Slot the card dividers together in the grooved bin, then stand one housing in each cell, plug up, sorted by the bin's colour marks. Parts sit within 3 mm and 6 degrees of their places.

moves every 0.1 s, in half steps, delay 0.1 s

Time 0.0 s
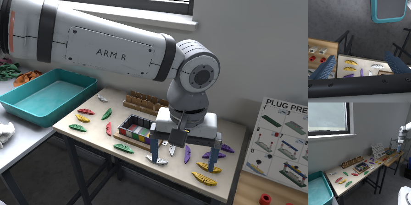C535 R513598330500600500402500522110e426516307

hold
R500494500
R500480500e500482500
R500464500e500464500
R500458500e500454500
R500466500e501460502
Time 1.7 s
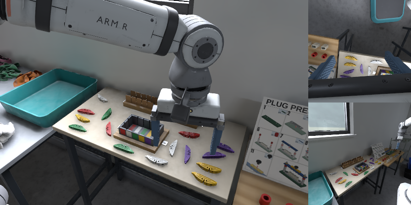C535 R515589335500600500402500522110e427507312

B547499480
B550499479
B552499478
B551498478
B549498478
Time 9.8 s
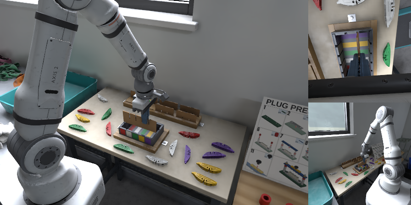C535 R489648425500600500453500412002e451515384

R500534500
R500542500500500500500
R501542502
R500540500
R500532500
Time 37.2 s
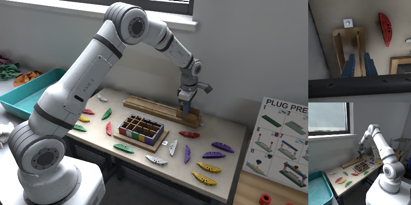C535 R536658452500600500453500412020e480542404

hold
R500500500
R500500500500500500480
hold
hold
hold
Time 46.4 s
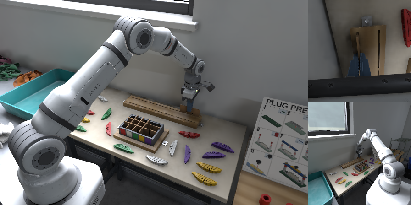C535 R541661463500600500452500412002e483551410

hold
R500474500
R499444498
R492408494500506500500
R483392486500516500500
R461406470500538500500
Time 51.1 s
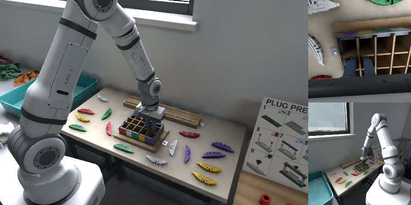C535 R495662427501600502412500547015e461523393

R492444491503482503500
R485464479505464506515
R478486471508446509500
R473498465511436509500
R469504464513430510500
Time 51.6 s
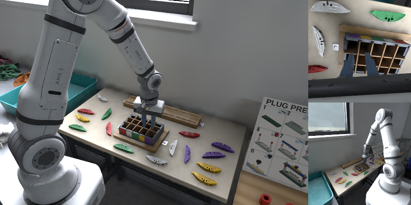C535 R492652423494600506402493520028e456517384

R469506464516428510500
R470506462519428507500
R469506461521428506500
R467504462522428505500
R467506462524430503500
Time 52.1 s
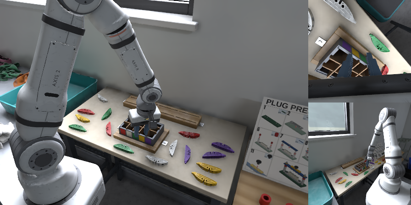C535 R484654413481597514410489457030e457515378

R470516465523434502500
R471526469523440502500
R477538480517456501500
R485542489510476499500
R492528497504490499500
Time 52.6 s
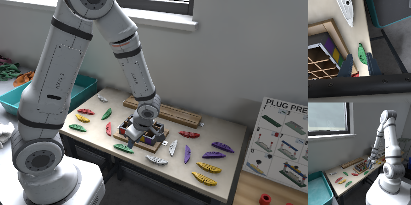C535 R477659405471594520440498420030e463517376

R497510500
hold
hold
R495520504
R491536508498500501500
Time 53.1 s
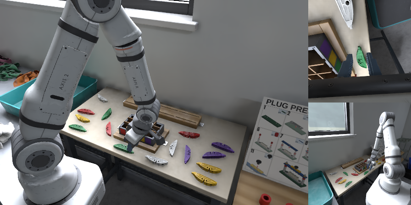C535 R476663405470593521444500417030e466520378

R489542509
R491532508
R493518504
hold
hold
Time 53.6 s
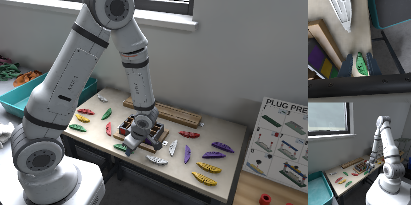C535 R474671407470593520444499417030e473525384

R500500500500500500484
hold
hold
hold
hold
hold
hold
R500500500500500500496
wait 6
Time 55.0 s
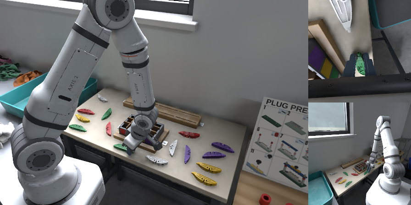C535 R474671407470593520444499417017e473525384

hold
R500474500500502500504
R500448500496504501500
R500428503489510502500
R501426507477518504500
R503436513468528506500
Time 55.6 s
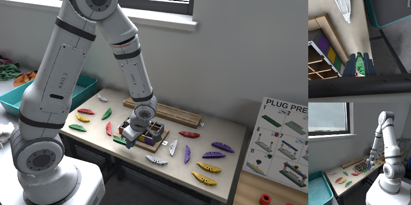C535 R474662407470594518441496419016e464519380

R503448513460534506500
R505460515454540502500
R506464516450542501500
R504466517449546499500
R504468517448546495500
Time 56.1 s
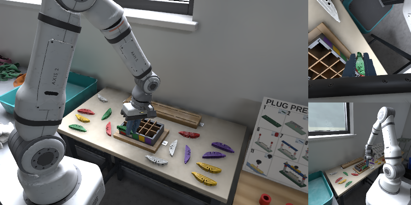C535 R475648411470595489419468451016e454515381

R504468517448546492500
R506466519448544489500
R506464519447542485500
R504464517447540482500
R504464517448540479500
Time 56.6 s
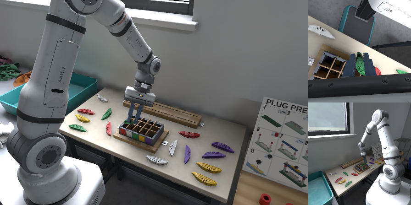C535 R476639416470586459405468502016e454519391

R506464519448538476500
R506466519447536475500
R503472519448532473500
R503484516452528475500
R503496513456522480500
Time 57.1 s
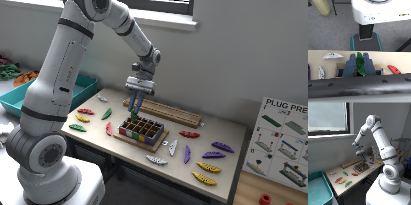C535 R477631420470569434408496538016e456526403

R504516507465514487500
R501530504478506495500
R497524500489502499500
R499510498
hold
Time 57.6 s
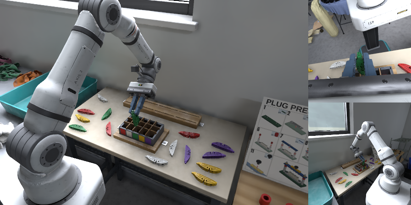C535 R478634422469553421413517546016e460536413

hold
R503512503497500503500
R505524503491500505500
R508532509484498509500
R508534512479498513500
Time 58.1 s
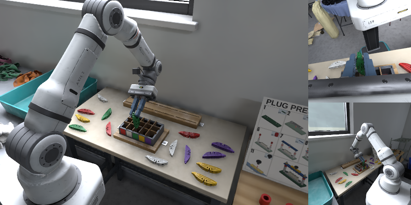C535 R479638423468549419413517545016e462539416

R506538513481500511500
R506542510484500509500
R505542506490500506500
R501540502
R500530500
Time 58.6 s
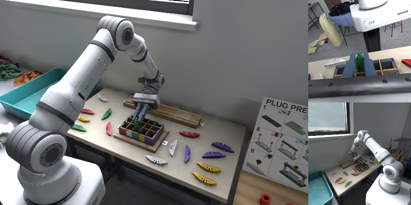C535 R480647425465535413411517542016e468555426

R499520498
hold
R500502500
R500500500
hold
R500500500500500500510
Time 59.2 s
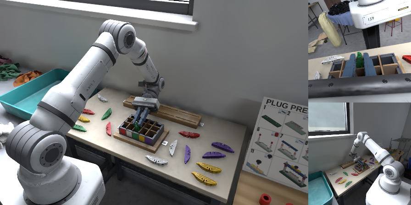C535 R480652425465535413411516542016e469558427

R500500500500500500504
hold
hold
hold
hold
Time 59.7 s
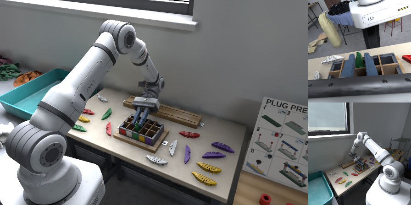C535 R480652426465535413411516542020e469558427

hold
R501474502505500496500
R501446504510500494500
R504412507518500490500
R505392509524502485500
R508384503527506474500
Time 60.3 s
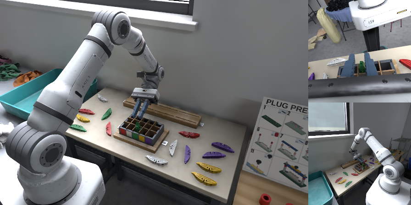C535 R481639427467544417412517544020e466549422

R509394495528512462510
R510436487524520451500
R509484477520526443500
R509524468514532440500
R510542465513536441500
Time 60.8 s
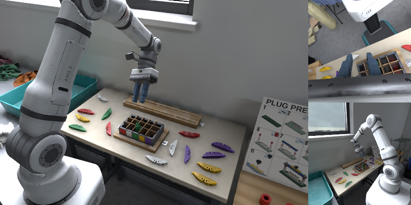C535 R483623424480572434431538562030e454525402

R508550464513540444500
R508550464515540444500
R508548464518542447500
R508548464521544448500
R510550465524546451500
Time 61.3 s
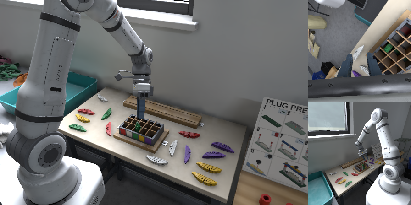C535 R485634415496585448476550583030e449518392

R508548464525546452500
R508546464527546455500
R508548467529546457500
R509548468529544460500
R509548468528542465500
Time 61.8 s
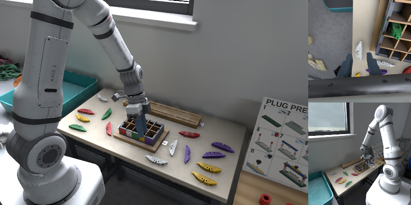C535 R488648405518593468535524591030e447514385

R509550474525534473500
R507550481520526480500
R505546488512516487500
R502538493508508493500
R503522497
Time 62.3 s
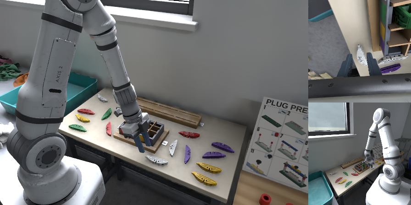C535 R490661400529593479557501582030e452517388

hold
hold
hold
R500500500
R502502499
R505512496
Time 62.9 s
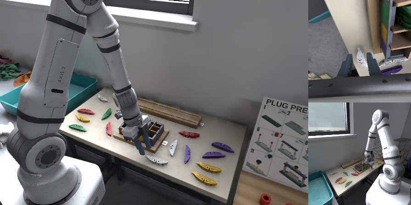C535 R490662399529593480558500581030e454519390

R509524495
R510530494
R510528494
R508522493
R506518495
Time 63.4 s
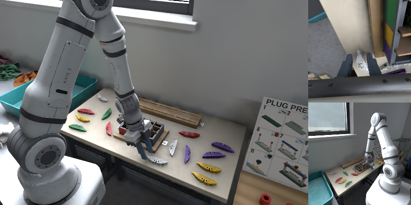C535 R492668398529593480558500582030e460522394

R503512497
hold
hold
R500498500500500500483
hold
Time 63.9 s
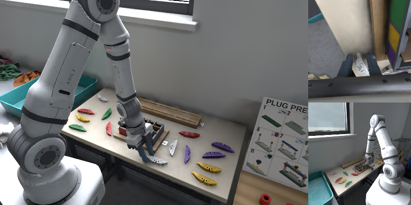C535 R493671398529593480558500582030e462525396

hold
hold
hold
hold
R500480500498498501493
R498458501496496501500
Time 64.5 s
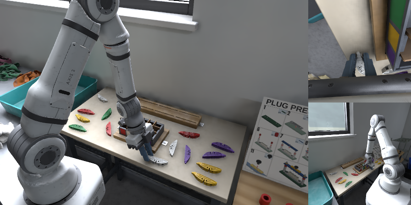C535 R493670398529593479558500582017e462524395

R494446505492492507500
R491446511488486510504
R487448519482476518500
R483448523477468525500
R477446528473460533500
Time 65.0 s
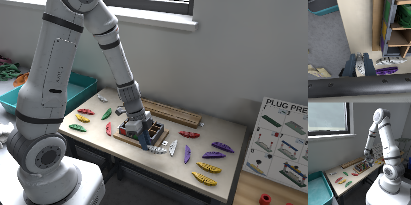C535 R491657400524593473546514588017e453517388

R472444535471454540500
R470442539471452546500
R470442539472452548500
R472442538474452549500
R472442538476452552500
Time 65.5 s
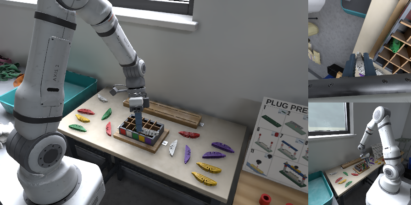C535 R483642410504589456497545589017e448516388

R473440536479452555500
R473440536482454555500
R473440536483456557500
R473444536484458558500
R476460534486464557500
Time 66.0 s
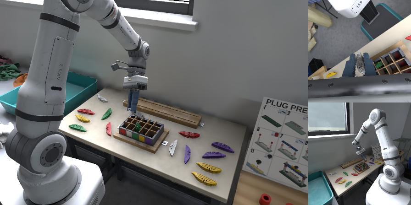C535 R476626419485577438441543568017e448519395

R479482531485470556500
R484520522482478547500
R489552515480486535500
R494562505481492521500
R497554500488496510500
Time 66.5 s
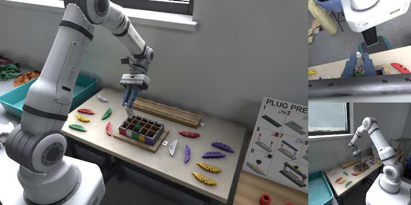C535 R471629426471557423415522548017e454530410

R499532498494500502500
hold
R500500500500500500500
hold
hold
R501512502496500501500
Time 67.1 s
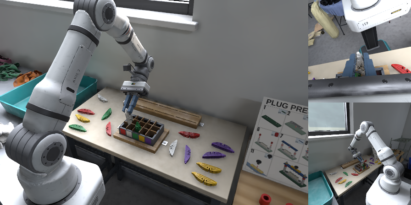C535 R471635425470553420414521546017e457536416

R504526505491500505500
R508534512484500509500
R509534513481500511500
R506538513481500511500
R506542510484500509500
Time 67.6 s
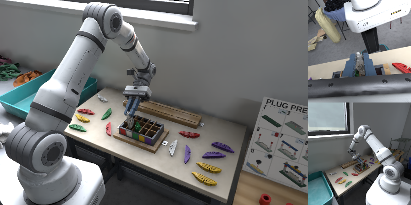C535 R472641427468543416413521544017e461546423

R504542507490500506500
R501538502
R500530500
R500520500
R500510500
